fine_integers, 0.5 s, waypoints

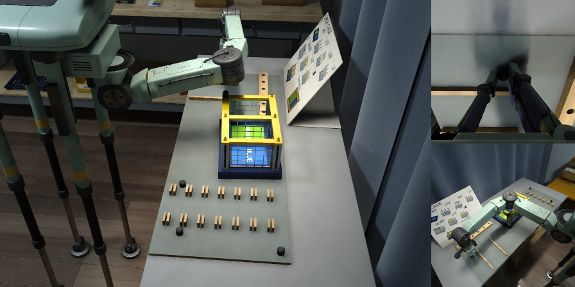R 563 425 858, 0 0 -100, 100 0 0, 18. Base. Camera 636 -1171 1767, -6 78 -62, 100 8 0
56300,42489,85763,22153,22250,6,1806,0,0,0

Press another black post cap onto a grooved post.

56311,42484,86862,22120,22264,-20,788,-2,2,0
